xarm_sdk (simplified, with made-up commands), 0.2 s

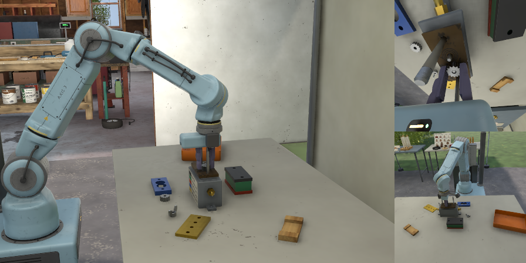R 552 -119 904, 0 1 -100, 100 0 0, 23. Camera 284 -1227 1292, 20 95 -25, 98 -21 -2
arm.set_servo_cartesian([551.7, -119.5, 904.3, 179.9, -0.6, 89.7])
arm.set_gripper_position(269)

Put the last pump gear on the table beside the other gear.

arm.set_servo_cartesian([551.3, -119.5, 930.1, 179.8, -0.6, 89.7])
arm.set_gripper_position(158)
